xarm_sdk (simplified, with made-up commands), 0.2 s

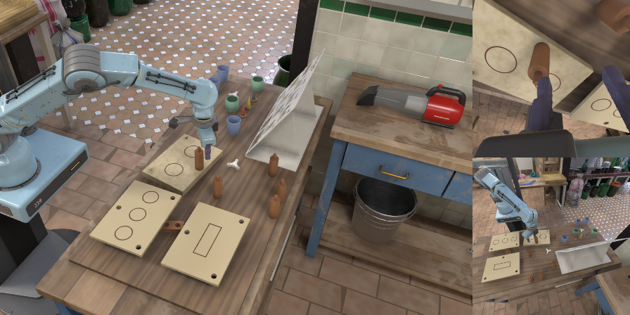R 599 281 162, 0 0 -100, 60 -80 0, 50. Base. Camera 1040 -637 1049, -25 69 -68, 93 37 4
arm.set_servo_cartesian([598.6, 280.6, 162.1, -179.9, -0.3, 36.7])
arm.set_gripper_position(592)
base.move(0.0, 0.0, 0.0)

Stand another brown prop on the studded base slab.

arm.set_servo_cartesian([637.8, 251.7, 156.1, -179.8, -0.3, 36.7])
